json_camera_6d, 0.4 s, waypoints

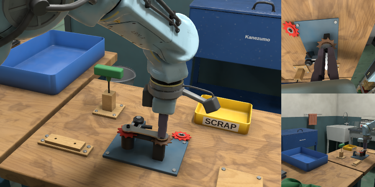R 45 75 662, -4 88 48, -19 47 -87, 6. Camera 1272, 4 -88 -48
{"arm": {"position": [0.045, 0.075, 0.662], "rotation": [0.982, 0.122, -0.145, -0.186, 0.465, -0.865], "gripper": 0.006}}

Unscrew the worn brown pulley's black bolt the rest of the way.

{"arm": {"position": [0.043, 0.076, 0.661], "rotation": [0.923, 0.215, -0.319, -0.383, 0.430, -0.817], "gripper": 0.017}}
